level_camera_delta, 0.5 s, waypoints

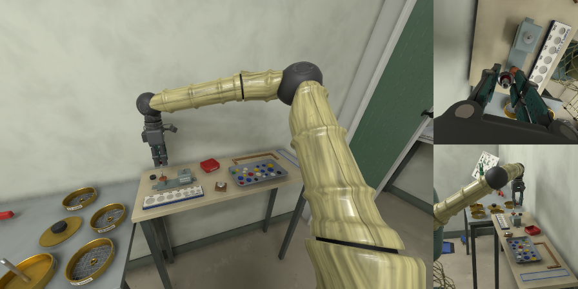R -240 341 525, -1 100 0, 28 1 -96, 30. Camera 464, 0 46 89, 100 0 0

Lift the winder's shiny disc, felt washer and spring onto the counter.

R491570547500500500492
